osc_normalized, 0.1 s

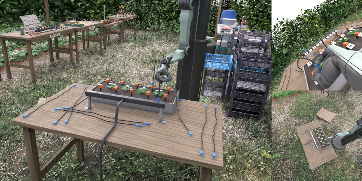R 563 198 919, 32 85 -42, 93 -36 -3, 0, tips 22 44 127, 25 67 130, 8 54 76, -13 52 67. Base. Camera 1928 1111 1507, -69 -62 -38, -67 74 3

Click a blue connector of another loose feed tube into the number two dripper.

[0.014, 0.031, 0.000, 0.016, -0.001, 0.000, 1.00, 0.000, 0.000, 0.000, 0.000, 0.000, 0.000, 0.000, 0.000, 0.000, 0.000, 0.000, 0.000, 0.000, 0.000, 0.000]
